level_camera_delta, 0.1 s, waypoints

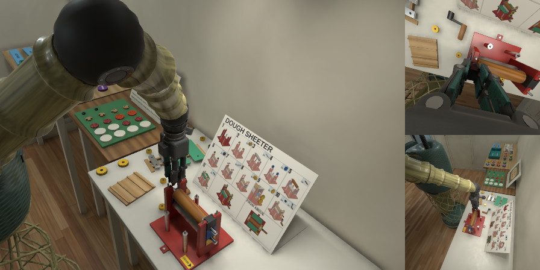R -64 703 781, 0 100 0, 62 0 -79, 22. Base. Camera 913, 2 58 82, 100 -3 0

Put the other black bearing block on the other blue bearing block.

R500512500500501499488 B500500500
